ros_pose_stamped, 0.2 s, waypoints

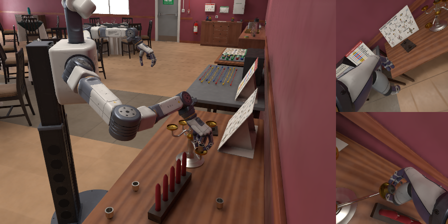R 576 -357 177, 0 0 -100, 75 -67 0, 29, tips 14 24 125, 23 69 125, 5 67 125, -10 43 56, -22 42 51. L 430 400 373, 0 0 -100, -91 42 0, 55, tips 15 -12 125, 24 -82 125, 6 -82 126, -10 -40 66, -21 -39 59. Base. Camera 222 -1291 769, 19 90 -40, 98 -20 2
right_pose: {position: {x: 0.5759, y: -0.3573, z: 0.1768}, orientation: {x: -0.913, y: -0.409, z: 0.000, w: 0.001}}
right_gripper: {position: 0.0290}
right_thumb: {thumb_x: 0.0142, thumb_y: 0.0240, thumb_z: 0.1246}
right_index: {index_x: 0.0235, index_y: 0.0692, index_z: 0.1251}
right_middle: {middle_x: 0.0052, middle_y: 0.0669, middle_z: 0.1249}
right_ring: {ring_x: -0.0099, ring_y: 0.0433, ring_z: 0.0557}
right_little: {little_x: -0.0219, little_y: 0.0418, little_z: 0.0510}
left_pose: {position: {x: 0.4296, y: 0.4001, z: 0.3728}, orientation: {x: -0.536, y: 0.844, z: 0.000, w: 0.000}}
left_gripper: {position: 0.0553}
left_thumb: {thumb_x: 0.0147, thumb_y: -0.0121, thumb_z: 0.1247}
left_index: {index_x: 0.0241, index_y: -0.0822, index_z: 0.1254}
left_middle: {middle_x: 0.0064, middle_y: -0.0824, middle_z: 0.1256}
left_ring: {ring_x: -0.0102, ring_y: -0.0404, ring_z: 0.0660}
left_little: {little_x: -0.0212, little_y: -0.0394, little_z: 0.0592}
base: {forward: 0.0000, left: 0.0000, turn_left: 0.000}

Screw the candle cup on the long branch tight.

right_pose: {position: {x: 0.5753, y: -0.3586, z: 0.1768}, orientation: {x: -0.815, y: -0.579, z: 0.000, w: 0.001}}
right_gripper: {position: 0.0355}
right_thumb: {thumb_x: 0.0152, thumb_y: 0.0210, thumb_z: 0.1236}
right_index: {index_x: 0.0235, index_y: 0.0717, index_z: 0.1251}
right_middle: {middle_x: 0.0061, middle_y: 0.0715, middle_z: 0.1249}
right_ring: {ring_x: -0.0099, ring_y: 0.0413, ring_z: 0.0597}
right_little: {little_x: -0.0209, little_y: 0.0388, little_z: 0.0540}
left_pose: {position: {x: 0.4293, y: 0.3996, z: 0.3731}, orientation: {x: -0.536, y: 0.844, z: 0.001, w: 0.000}}
left_thumb: {thumb_x: 0.0146, thumb_y: -0.0121, thumb_z: 0.1248}
left_ring: {ring_x: -0.0103, ring_y: -0.0403, ring_z: 0.0660}
left_little: {little_x: -0.0216, little_y: -0.0394, little_z: 0.0585}
